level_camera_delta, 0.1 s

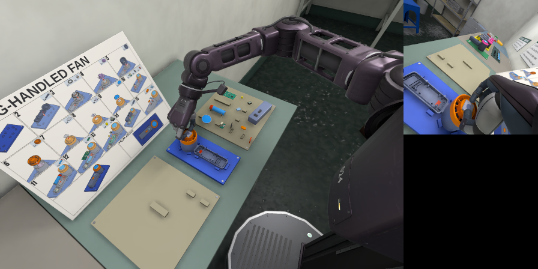R -53 494 381, 3 100 -2, -55 0 -84, 7, tips 15 24 91, 15 52 92, 5 37 54, -9 35 48, -18 35 44. Base. Camera 561, -2 79 61, 100 2 0

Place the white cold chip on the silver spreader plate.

R500500500500500500498t501500500i500499500m500500500r500500500l500500500 B500500500
